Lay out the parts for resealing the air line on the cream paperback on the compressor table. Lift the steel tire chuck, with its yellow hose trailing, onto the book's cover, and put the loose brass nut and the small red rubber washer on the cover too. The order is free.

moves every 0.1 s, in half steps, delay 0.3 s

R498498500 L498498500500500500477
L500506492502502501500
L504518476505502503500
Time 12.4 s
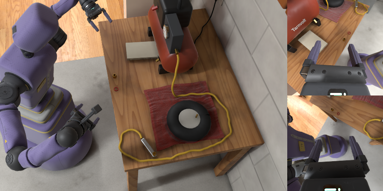C560 R457744369521561577577538448068e401745325 L462757489562543434425510435068e388766504

L509534461508506508500
L512546450516510515500
L513556443521512518500
L514560441521514519500
L514562439522514521500
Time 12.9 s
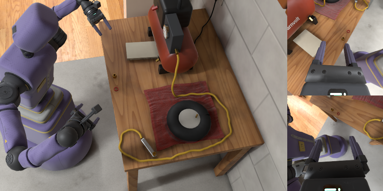C560 R457744369521561577577538448068e401745325 L464763483558549435422510438045e388766504

L512564439522514521500
L513564443522514521500
L512566448522514521500
L509562454518512516500
L508556465513508509500
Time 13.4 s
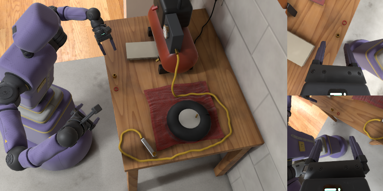C560 R457744369521561577577538448068e401745325 L469780466537571441413505451045e397761510

R496500499 L507544478507504504500
L503530487
L501518494
hold
R498498500
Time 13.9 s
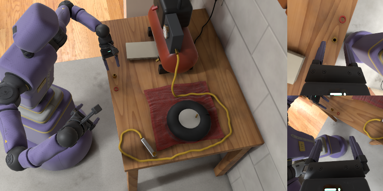C560 R457744369521561577577538448068e401745325 L472796456524582448409500459045e414755513

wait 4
L498496500
hold
hold
L498500499
L499516494500500502500
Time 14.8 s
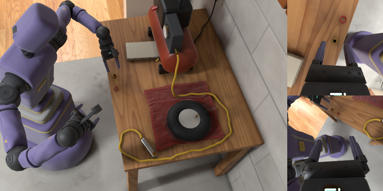C560 R457744369521561577577538448068e401745325 L472797456524582448409500459045e415755513

L501532489
L503538489
L502538491e531488499
L501530494
L497518497
L498506500
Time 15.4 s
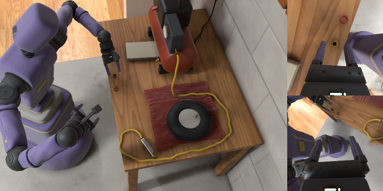C560 R457744369521561577577538448068e401745325 L473804454523582448409499459045e418754513

L498500500
hold
L498498500500500500460
L498498500500500500460
L498498500500500500460
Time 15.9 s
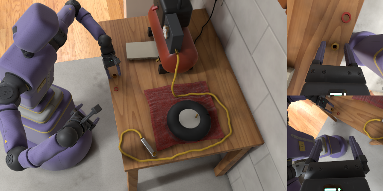C560 R457744369521561577577538448068e401745325 L473809453523582448409500459045e421753513

L498498500500500500465
hold
hold
hold
hold
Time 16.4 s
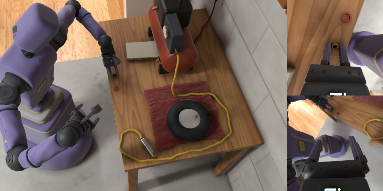C560 R457744369521561577577538448068e401745325 L473809453523582448409500458019e421753513

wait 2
L497478503
L498456509500498500500
L508444525500488500500
L519442543500478500500
L524452556500472500500
L529468561500466500500
L532480564500464500500
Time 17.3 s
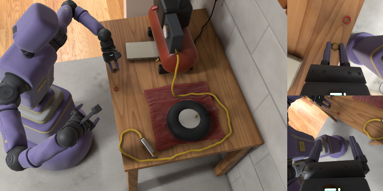C560 R457744369521561577577538449068e401745325 L475799457526582449412499453019e417754513

L535486566501464498500e496496501
L535492568501464498500
L535496568502462500500
L535498568500462500500
L536500569502464500500
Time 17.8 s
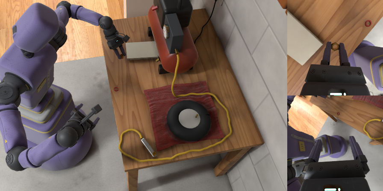C560 R457744369521561577577538448068e401745325 L483793474541582460431500428019e411756513

L535502568502464500500
L535504568501464498500
L534508564501472498500e524506496
L532510556502482500500
L523516535
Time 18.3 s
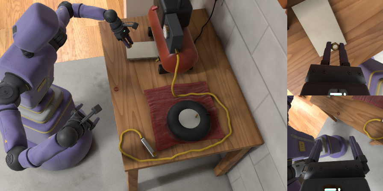C560 R457744369521561577577538448068e401745325 L493793493552582476459499409019e413756513

L512518516
L503510505
L500502500
hold
hold
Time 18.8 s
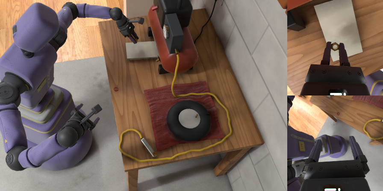C560 R457744369521561577577538448068e401745325 L500797503554582483470500405019e418757513

L503514497500498498500
L509528494
L509528494
L503520497500500500515
hold
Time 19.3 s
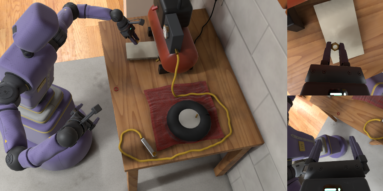C560 R457744369521561577577538448068e401745325 L501800502555582483470500404019e418757512

L498500500
hold
hold
hold
hold
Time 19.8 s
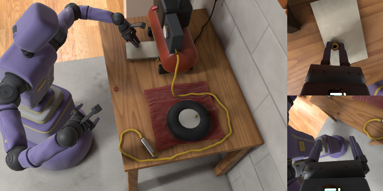C560 R457744369521561577577538448068e401745325 L502804502555582483470500404019e420757512

hold
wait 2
L490478494
L484458485500502500511
L473452457498508499500e483520496
L464458429500516498500e483556480
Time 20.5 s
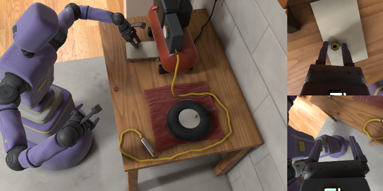C560 R457744369521561577577538448068e401745325 L502804502555582483470500405034e420757512

L459470409500524500500e491562471
L459482399498530500500e500548473
L458492395498534500500e506540476
L457496393500534500500e512540472
L459500393498534499500e515540469
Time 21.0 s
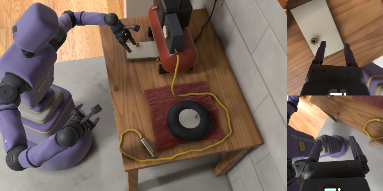C560 R457744369521561577577538448068e401745325 L494793485552582475457500410045e415766509

L459502393498534499500e520538466
L457502393498534500500e525538461
L458504397498534500500e528538456
L461508409498528500500e524540449
L467508424498520500500e516540447
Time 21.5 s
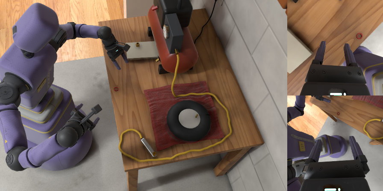C560 R457744369521561577577538448068e401745325 L483793456543581461432501427045e417777501

L478512452e502530458
L486516479e491520473
L492510494
hold
L498500500
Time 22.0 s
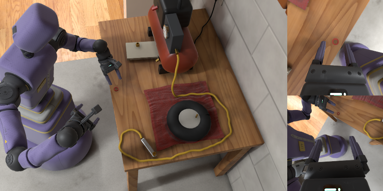C560 R457744369521561577577538448068e401745325 L475797437535581453420500440045e421787488

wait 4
L498500500
hold
hold
hold
L501516498e496512483
L506534492e486522466
L508540490e482522461
L506538490e482520461
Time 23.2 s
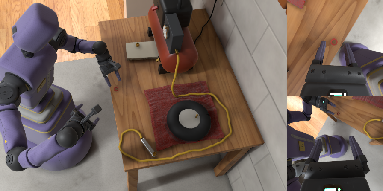C560 R457744369521561577577538448068e401745325 L475798436535581453420500440045e419788487

L503530495e487516470
L500520498e491510480
Le497504488
L498500500
hold
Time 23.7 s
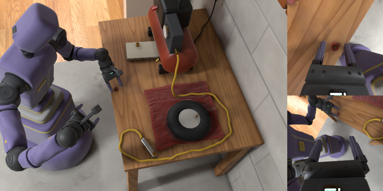C560 R457744369521561577577538448068e401745325 L477808434535581453420500440045e414794478

L500500500500500500460
L500500500500500498460
L498500500500500498460
L499498502500500500466
hold
hold
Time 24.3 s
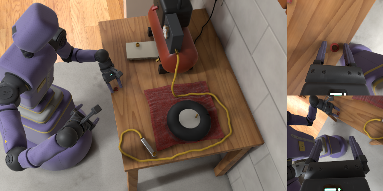C560 R457744369521561577577538448068e401745325 L477809434535581453420500440034e413794477

hold
hold
L499480504
L499458511
L502446533500492500500
L507442554500482500500
